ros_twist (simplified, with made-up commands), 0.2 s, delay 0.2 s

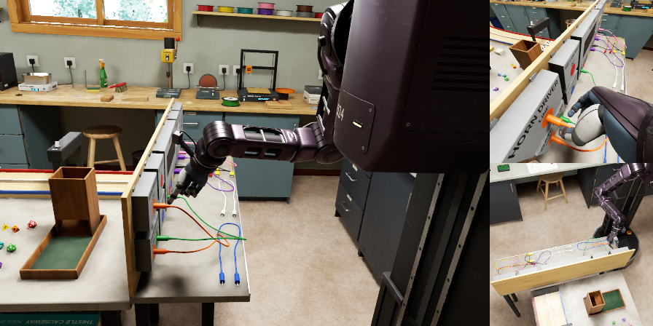R 386 -338 202, 54 30 -78, 1 -94 -35, 12, tips 13 23 104, 13 56 105, 6 38 60, -8 34 54, -18 33 49. Base. Camera 299 431 611, -10 -92 -38, -99 8 6

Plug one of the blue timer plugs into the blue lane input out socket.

twist: {linear: {x: -0.054, y: 0.040, z: 0.026}, angular: {x: -0.54, y: -0.27, z: 0.34}}
gripper: {position: 0.012}
thumb: {thumb_x: 0.000, thumb_y: 0.000, thumb_z: 0.000}
index: {index_x: 0.000, index_y: 0.000, index_z: 0.000}
middle: {middle_x: 0.000, middle_y: 0.001, middle_z: 0.005}
ring: {ring_x: 0.000, ring_y: 0.000, ring_z: 0.000}
little: {little_x: 0.000, little_y: 0.000, little_z: 0.000}
cmd_vel: {linear: {x: 0.000, y: 0.000}, angular: {z: 0.00}}
